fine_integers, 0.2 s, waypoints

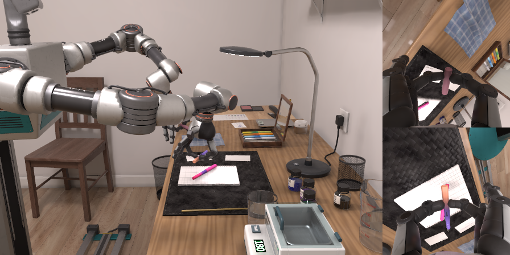R 602 -43 840, -15 8 -99, -86 47 17, 4, tips 0 -12 128, 23 78 145, 0 10 131, -23 79 144. L 565 265 867, 41 22 -89, 74 50 46, 7, tips 0 15 127, 23 -79 145, 0 -11 131, -23 -86 142. Base. Camera 515 -1239 1300, 5 96 -28, 100 -6 -3
60219,-4293,83968,15551,-26209,-2282,443,0,-1195,12848,2303,7846,14461,0,1018,13069,-2303,7851,14441,56483,26535,86724,13376,24788,5781,746,0,1452,12718,2303,-7892,14453,0,-1063,13137,-2303,-8600,14196,0,0,0

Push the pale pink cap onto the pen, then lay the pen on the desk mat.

56104,-3195,85979,16228,-25299,-2907,0,0,336,11811,2303,7803,14457,0,-1321,11431,-2303,7777,14524,57785,23901,86649,14910,23092,5936,0,0,346,12255,2303,-7829,14478,0,1581,10750,-2303,-8910,14023,-3,-19,-4
